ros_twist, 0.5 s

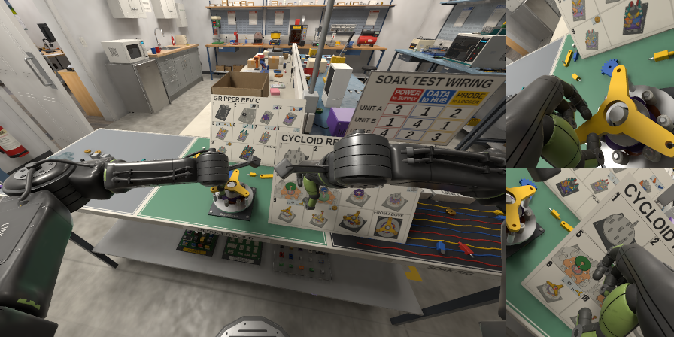R 394 -131 1053, -1 0 -100, 100 5 -1, 26, tips 17 19 106, 16 75 108, 6 44 75, -10 40 66, -21 39 60. L 493 108 973, 8 1 -100, -94 -34 -8, 11, tips 16 -27 108, 18 -62 111, 6 -45 63, -10 -43 56, -22 -42 51. Base. Head 0 41. Camera 107 0 1398, 75 0 -66, 0 -100 0

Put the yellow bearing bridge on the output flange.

right_twist: {linear: {x: 0.000, y: 0.000, z: 0.000}, angular: {x: 0.00, y: 0.00, z: 0.00}}
right_gripper: {position: 0.026}
right_thumb: {thumb_x: 0.000, thumb_y: 0.000, thumb_z: 0.000}
right_index: {index_x: 0.000, index_y: 0.000, index_z: 0.000}
right_middle: {middle_x: 0.000, middle_y: 0.000, middle_z: 0.000}
right_ring: {ring_x: 0.000, ring_y: 0.000, ring_z: 0.000}
right_little: {little_x: 0.000, little_y: 0.000, little_z: 0.000}
left_twist: {linear: {x: 0.002, y: 0.001, z: -0.006}, angular: {x: 0.01, y: -0.01, z: 0.00}}
left_gripper: {position: 0.000}
left_thumb: {thumb_x: 0.000, thumb_y: 0.000, thumb_z: 0.000}
left_index: {index_x: 0.000, index_y: 0.000, index_z: 0.000}
left_middle: {middle_x: 0.000, middle_y: 0.000, middle_z: 0.000}
left_ring: {ring_x: 0.000, ring_y: 0.000, ring_z: 0.000}
left_little: {little_x: 0.000, little_y: 0.000, little_z: 0.000}
cmd_vel: {linear: {x: 0.000, y: 0.000}, angular: {z: 0.000}}
head: {pan: 0.00, tilt: 0.00}
